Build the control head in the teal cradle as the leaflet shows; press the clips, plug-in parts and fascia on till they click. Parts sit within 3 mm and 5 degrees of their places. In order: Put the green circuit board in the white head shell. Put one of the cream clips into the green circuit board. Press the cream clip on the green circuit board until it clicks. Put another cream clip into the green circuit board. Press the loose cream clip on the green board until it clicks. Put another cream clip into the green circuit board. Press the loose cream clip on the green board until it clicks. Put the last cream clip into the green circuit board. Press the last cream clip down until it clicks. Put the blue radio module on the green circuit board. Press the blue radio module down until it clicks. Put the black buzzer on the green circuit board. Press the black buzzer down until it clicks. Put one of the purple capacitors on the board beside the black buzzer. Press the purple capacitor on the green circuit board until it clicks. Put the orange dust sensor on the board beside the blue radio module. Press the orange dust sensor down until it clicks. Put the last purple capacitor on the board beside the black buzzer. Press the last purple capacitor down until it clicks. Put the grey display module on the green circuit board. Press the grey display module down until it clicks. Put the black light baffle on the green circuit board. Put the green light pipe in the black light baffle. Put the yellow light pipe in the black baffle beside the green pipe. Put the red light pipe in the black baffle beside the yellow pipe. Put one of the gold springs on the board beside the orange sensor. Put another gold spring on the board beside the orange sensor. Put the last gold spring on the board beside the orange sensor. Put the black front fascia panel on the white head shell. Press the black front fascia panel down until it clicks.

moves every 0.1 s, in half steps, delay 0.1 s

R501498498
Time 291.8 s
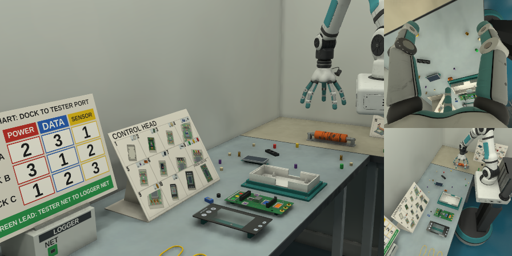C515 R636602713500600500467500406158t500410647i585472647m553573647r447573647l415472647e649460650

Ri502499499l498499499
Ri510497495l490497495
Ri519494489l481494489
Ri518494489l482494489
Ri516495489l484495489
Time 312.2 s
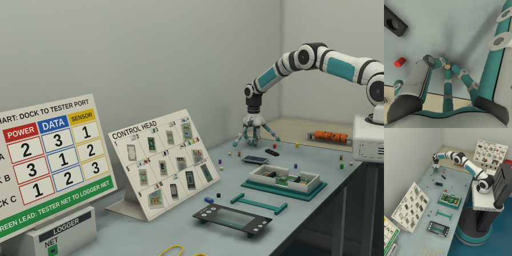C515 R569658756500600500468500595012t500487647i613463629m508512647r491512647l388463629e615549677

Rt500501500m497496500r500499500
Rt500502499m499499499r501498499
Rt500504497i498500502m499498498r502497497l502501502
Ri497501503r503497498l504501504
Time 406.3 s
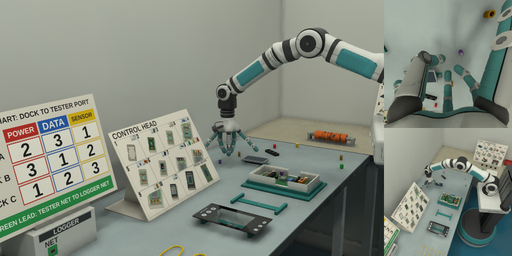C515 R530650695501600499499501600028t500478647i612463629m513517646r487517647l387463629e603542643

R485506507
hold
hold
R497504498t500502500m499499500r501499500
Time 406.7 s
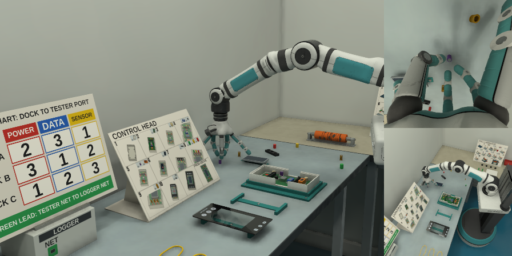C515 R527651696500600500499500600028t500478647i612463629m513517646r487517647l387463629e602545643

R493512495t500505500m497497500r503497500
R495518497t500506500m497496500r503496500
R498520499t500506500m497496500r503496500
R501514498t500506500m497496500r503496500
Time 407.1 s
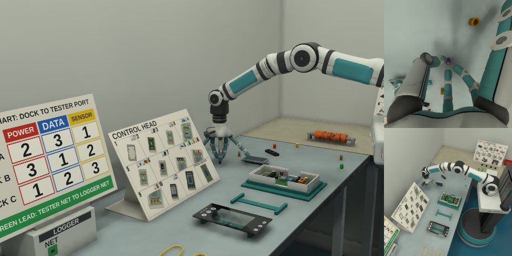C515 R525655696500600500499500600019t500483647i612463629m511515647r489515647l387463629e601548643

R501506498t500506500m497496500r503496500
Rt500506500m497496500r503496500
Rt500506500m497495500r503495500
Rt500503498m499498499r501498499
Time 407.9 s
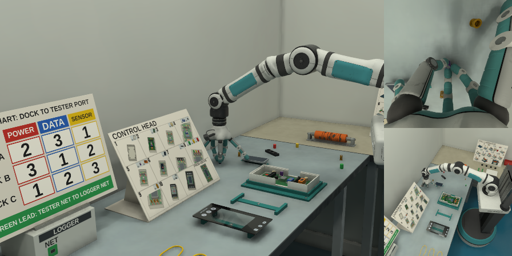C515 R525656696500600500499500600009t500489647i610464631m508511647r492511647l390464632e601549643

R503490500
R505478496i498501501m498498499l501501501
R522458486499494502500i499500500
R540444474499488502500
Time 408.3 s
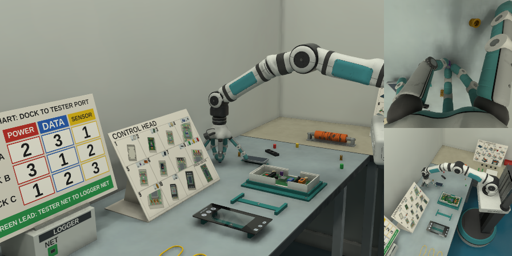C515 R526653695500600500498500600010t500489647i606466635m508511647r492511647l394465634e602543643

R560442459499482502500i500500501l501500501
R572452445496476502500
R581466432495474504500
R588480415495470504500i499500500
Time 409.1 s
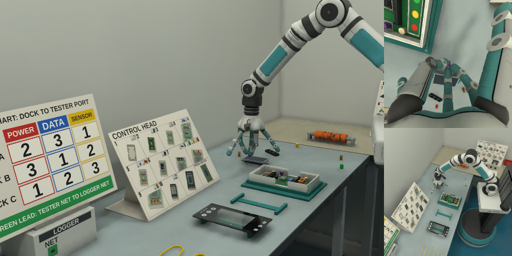C515 R558641663495600494459503591009t500489647i607465634m508511647r492511647l394466635e622504626

R554504374495466504500
R541512375495468507500
R529520391495472507500
R519530420498480503500
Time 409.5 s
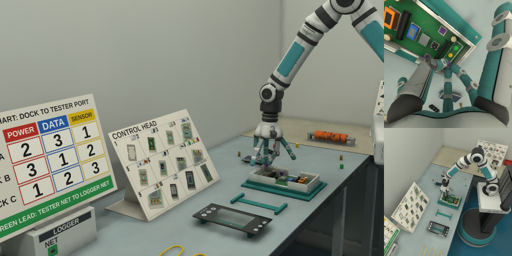C515 R568643635492599491438502578009t500489647i607465634m508511647r492511647l394466635e626497615

R509530452497488500500
R505522479497494500500
R503510495
hold
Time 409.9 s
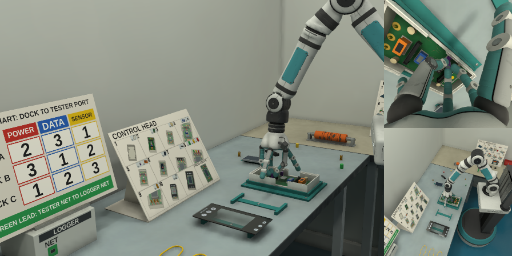C515 R569648626492599489431503573009t500489647i607465634m508511647r492511647l394466635e623499614

R502500501
hold
hold
R500498500
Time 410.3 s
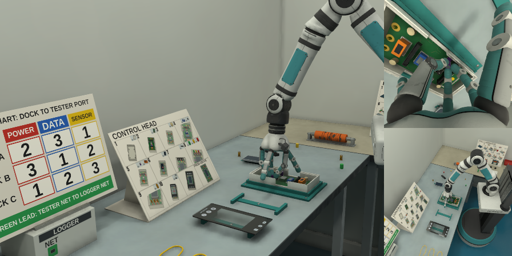C515 R569649626492599489431503573009t500489647i607465634m508511647r492511647l394466635e623499614

R500500497
R498502496
R498504499
R500504500
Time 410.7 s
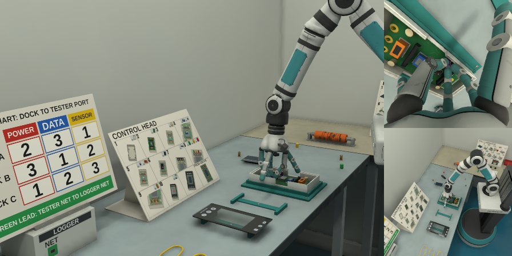C515 R569649626492599489431503573009t500489647i607465634m507511647r492511647l394466635e622499614

R503504500
R503504500
R503504500
hold
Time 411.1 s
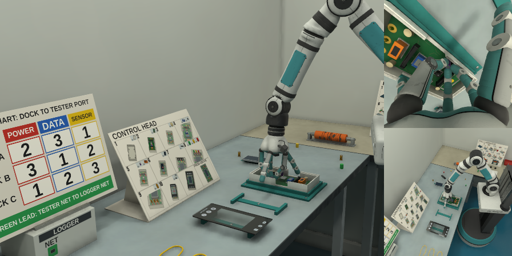C515 R569650626492599489431503573009t500489647i607465634m507511647r492511647l394466635e621500614

hold
hold
R502500501t500501499m500499499r501498499
R502502501t500499500m500499500r501500500
Rm500501500r500501500
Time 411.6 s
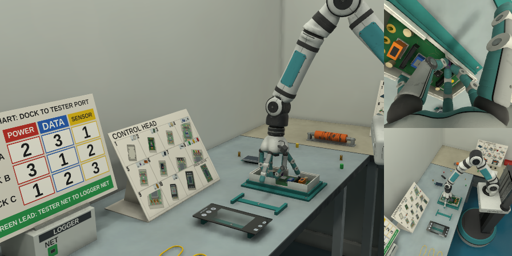C515 R569651626492599489431503573010t500488647i607465634m507511647r491511647l394466635e621500614

Rm501501500r499501500
Rt500499500m501502500r499502500
Rm502502501
R503498502t500497500m503504501r499502500
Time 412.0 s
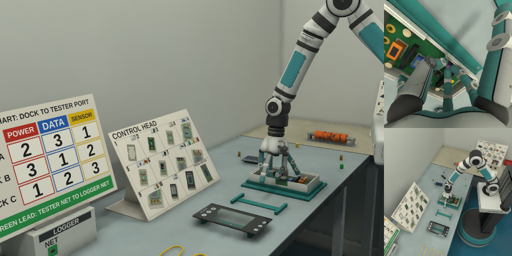C515 R569651626492599489431503573012t500487648i607465634m507512646r491512647l394466635e621500614

Rm504504501r499502500
hold
R502494501
R502486501
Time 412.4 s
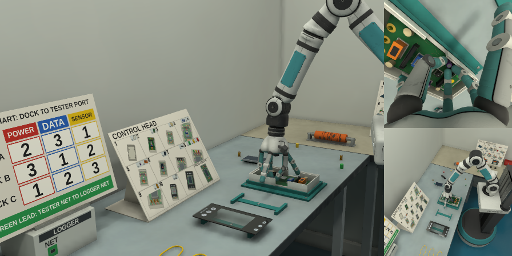C515 R569651626492599489431503573018t500484648i607465634m509515647r490514647l394466635e621500614

R503480500
R503486500i501500499m500499500r500499500l498500499
R502494501i504499497m499497500r501499500l496499496
Rt500500499i505498496l495498496
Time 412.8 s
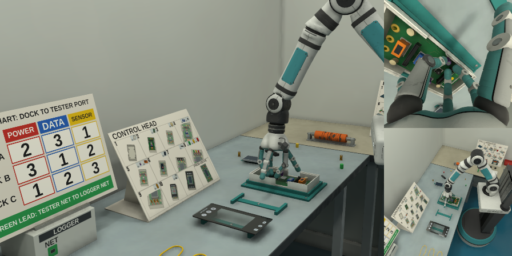C515 R569648626492599489431503573018t500484648i608465633m510515647r490513647l392465633e623499614

Ri504498496l496499496
Rt500503499i502499498m499498499r502498499l495498495
R503498500503502500500t500505500m497495499r504495499
R501498498505506496500t500505500
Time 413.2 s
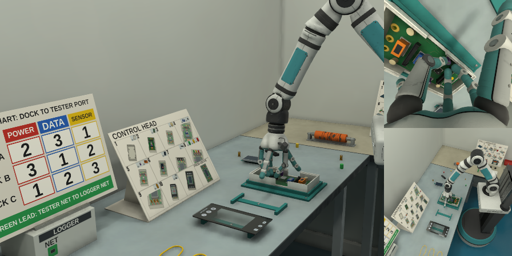C515 R569648626492599490432502573012t500487647i610464631m509512647r492511647l391464633e623499613

R500498497506508495500t500505500m497496500r503496500
R500500497506506495500t500505500m497496500r503496500
R501506498505504496500t500505500m496496500r504495501
R503512500t500505500m495495502r505494502
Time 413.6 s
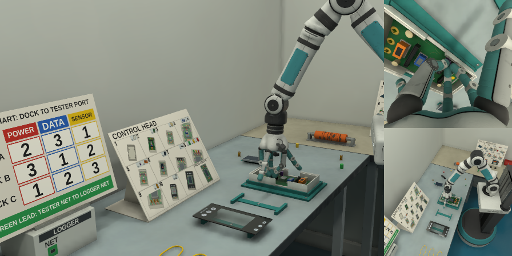C515 R569649625496600494435502576002t500493647i611464631m507507648r494507648l391464632e621499612

R502516501t500503499m495496500r504496499l497499497
R504518501i499500500m497498497r503498496l498500498
R506520499t500503497i499500501l499500499
Rl499500500
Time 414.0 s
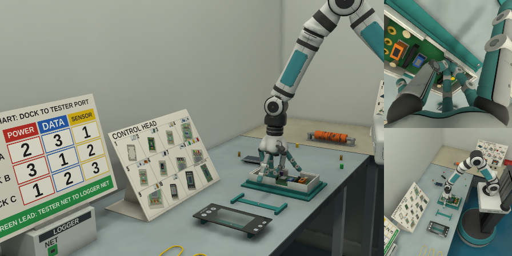C515 R569650626495600495435501576000t500494647i609464633m507506648r493506648l392465634e621500612

R503516500i500500499
hold
R503510500i500501500m497499498
R503494500t500491502i502500499m503506501r498506501
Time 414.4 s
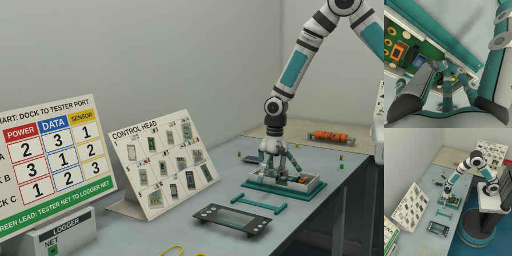C515 R569650625496600495435501576000t500494646i608465633m507507647r493506647l391465633e621500612

R502476501t500473503i503499498m510517501r490517501l498499498
R501466506500504500500t500459503i503499497m521532502r481528501l496498497
R502468514500508500500t500472499m516522499r484522499
R503482531500516500500t500484497m513517498r487518498
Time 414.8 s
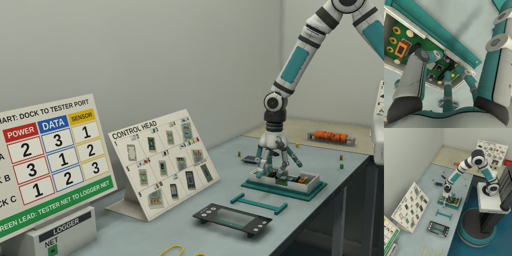C515 R569644627496600495438501578060t500458649i610464632m522530649r479528648l387463629e624497611

R501494544501524498500i504499496
R498498555500530497500i504499496l499500499
R498498562500532497500r498503500
R500498566501532498500i504498496
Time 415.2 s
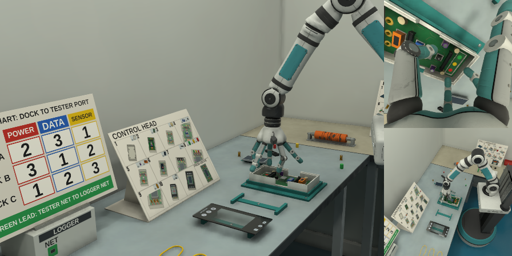C515 R568644638497600495456503590077t500454646i610465632m528538647r473537646l389464631e624498616

R500500566501532498500
R499500565501532498500
R499498565501532498500i501500499
R500498563501532498500
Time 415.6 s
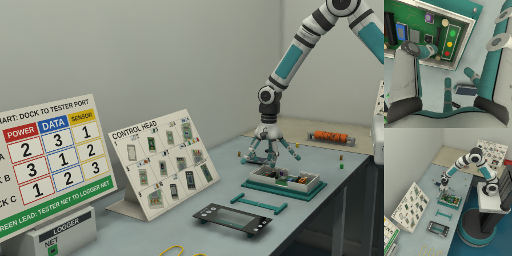C515 R567644653497600497479503598078t500453646i613463629m528538647r472538646l389464631e624501623

R500498563501532498500
R500498563501532498500i502499498
R500498563501532498500
R499498565501532498500i502499498
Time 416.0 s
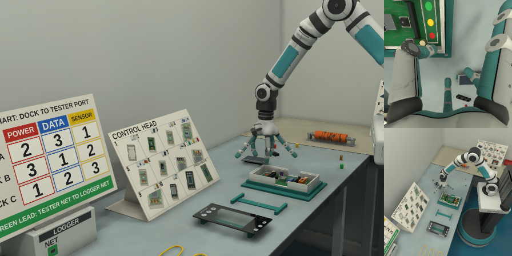C515 R567644667498600497504503600078t500453646i612463630m528538647r472538646l389464631e623504629

R499500565502532497500
R499500565502532497500
R500500563501532498500
R500506563503534500500
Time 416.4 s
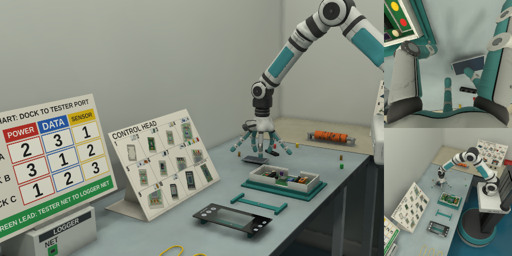C515 R567644681499600498528502596078t500453646i613463629m528538647r472538646l389464631e622509636

R499514560503532500500
R501524552503528500500
R500530542503524500500
R501524527500516500500
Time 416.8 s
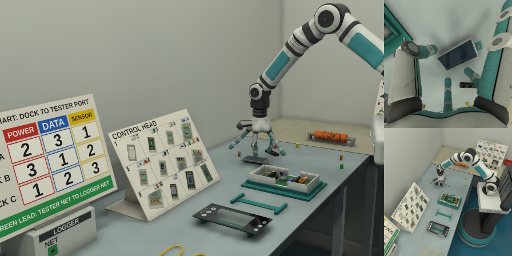C515 R566649693500600500549500587078t500453646i613463629m528538647r472538646l389464631e620516642

R501514513500508500500
R502504504
hold
hold
hold
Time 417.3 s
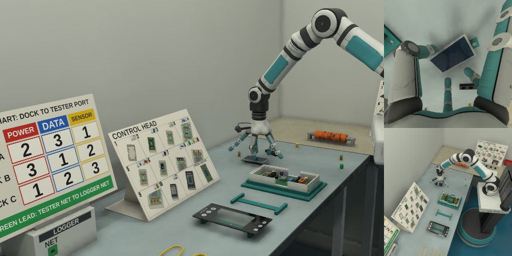C515 R566651695500600500552500585078t500453646i613463629m528538647r472538646l389464631e620518644

hold
R500498497
hold
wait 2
R501506498t500503500m498497500r502498500
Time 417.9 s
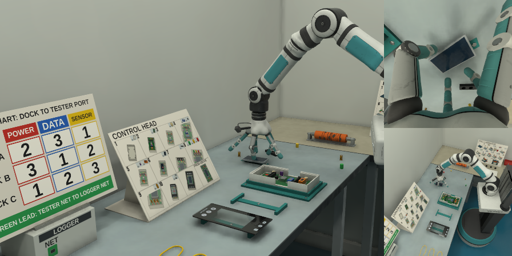C515 R566651694500600500552500586078t500453646i613463629m528538647r472538646l389464631e620518644

R501514498t500504500m497496500r503496500
R501520498t500504500m497496500
R500520500t500504500m497496500r503496500
R502516501t500504500m497496500r503496500
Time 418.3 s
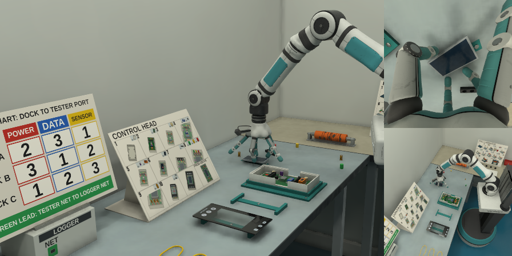C515 R566655694500600500552500586068t500458646i613463629m525534647r475534646l389464631e618521645

R503508500t500504500m497496500r503496500
Rt500504500m497496500r503496500
Rt500504500m497496500r503496500
Rt500501500m499499500r501499500
Rt500503499i498501502m498498499r501498499l501500500
Ri496502504l502501502
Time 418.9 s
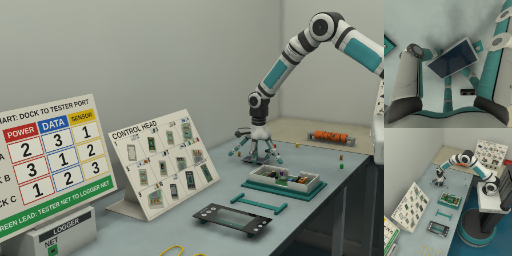C515 R566656694500600500552500586061t500461647i613463629m522531647r478531647l389464631e618521645

Rt500505499i495502504m497496499r502497499l503501502
Rt500504499i496501504m498496499l501500501
R501490498
R502478494i496501503l503501502
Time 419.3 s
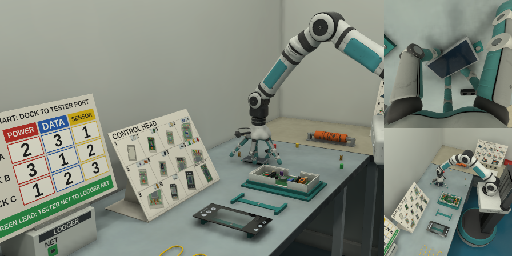C515 R566656694500600500552500586060t500462647i608465634m522530647r478531647l392465634e618521645

R506458480i497501502l501501501
R512442462500502500500
R517440434i497501502l502501501
R524448409500504500500l502500501
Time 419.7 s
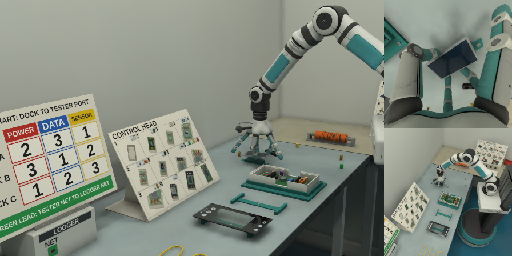C515 R567647688500600500553500585060t500462647i604466636m522530647r478531647l393466635e622511638

R528464393
R529482384500504500500l503501502
R532494381
R532498381498504499500
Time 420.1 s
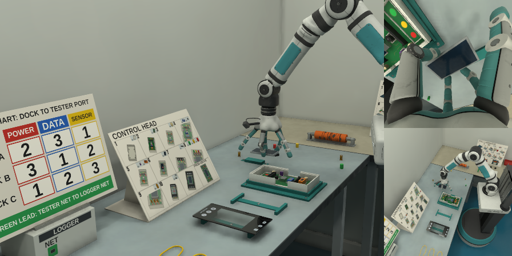C515 R573641664500600501555500584060t500462647i602467638m522530647r478531647l397466637e628499624

R532504381498504499500
R531510385498504499500
R528518400
R524526419500504500500
